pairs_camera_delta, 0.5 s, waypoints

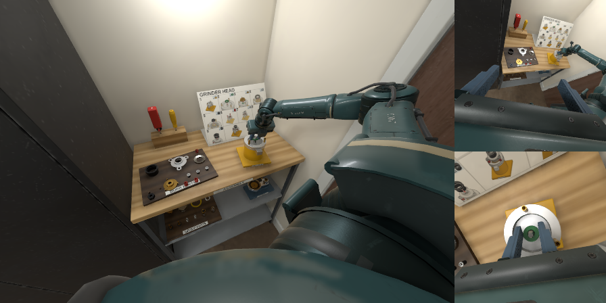R 137 -71 747, -7 40 91, 98 -12 13, 29. L -308 -18 -1, 12 -8 99, 98 -16 -14, 110. Base. Head -38 42. Camera 573, 0 -74 -67

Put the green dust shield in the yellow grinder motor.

R: position x=+1 y=+4 z=+3 grip=-4 | L: position x=+0 y=+0 z=+0 | base forward=+0 left=+0 turn_left=+0.0
